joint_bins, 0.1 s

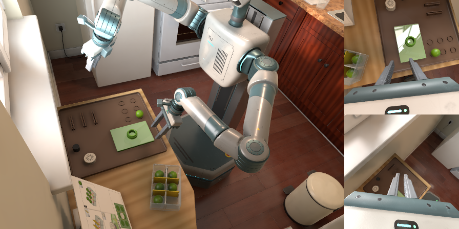R joints 121 10 -109 71 -80 102 117, 707 -120 364, 18 -39 -90, -90 -44 1, 17. L joints 84 43 -91 133 -116 78 80, 529 123 93, 34 -20 -92, -22 -97 13, 53. Torso joints 618. Base. Camera 946 699 1041, -43 -50 -75, -83 55 11

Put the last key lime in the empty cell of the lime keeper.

128 128 128 128 128 128 128 33 126 118 129 128 123 129 137 106 128 128 128 128
